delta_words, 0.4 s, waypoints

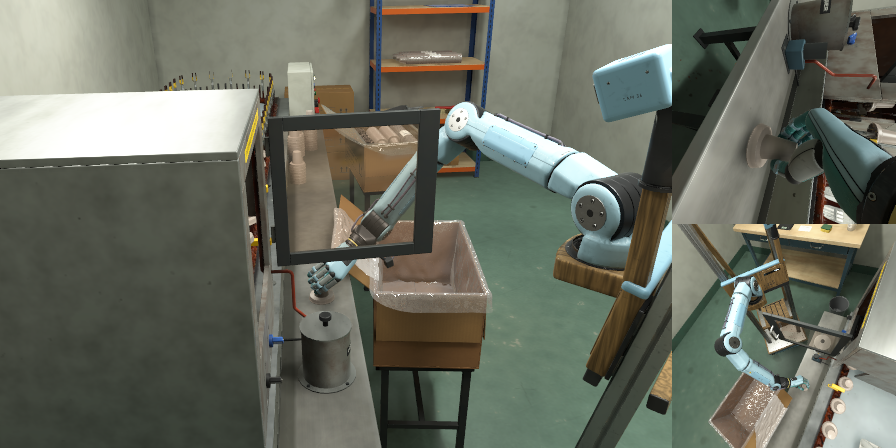R -60 788 1352, -70 69 20, -27 0 -96, 24, tips 15 26 124, 21 67 126, 4 62 125, -12 60 122, -27 61 109. Camera 1574, -1 41 91, 100 2 0

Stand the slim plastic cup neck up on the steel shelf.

R left 1 down 3 near 1 tipaway 0 close 15t501509498i500491498m500498499r500500500l500500500
